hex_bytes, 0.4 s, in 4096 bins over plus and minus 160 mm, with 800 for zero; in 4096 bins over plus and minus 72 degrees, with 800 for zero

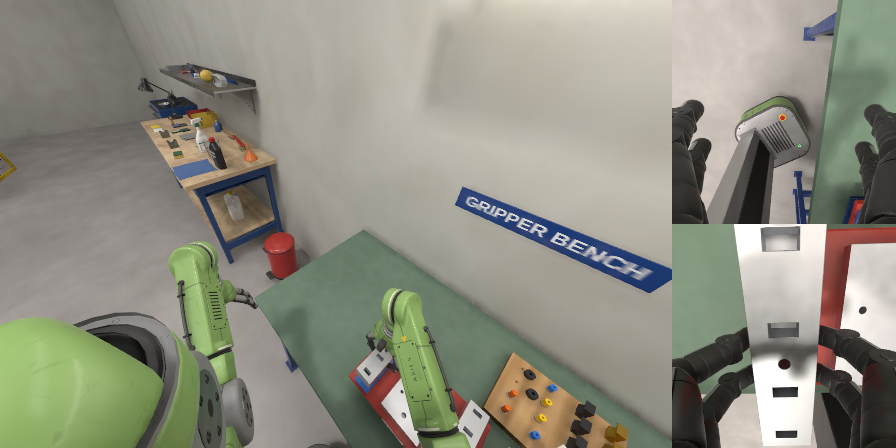R 148 724 267, 0 100 0, 66 0 -75, 43, tips 18 -29 146, 18 30 146, -18 30 146, -18 -29 146. L -321 642 337, 0 100 0, 76 0 66, 126, tips 18 74 147, 18 -74 147, -18 -74 147, -18 74 147. Base. Camera 886, 0 64 77, 100 0 0

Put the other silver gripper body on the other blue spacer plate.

7F480287C7F5808801C6B800800800800800800800800800800800800800800800800800800000800800800800800800800800800800800800800800800
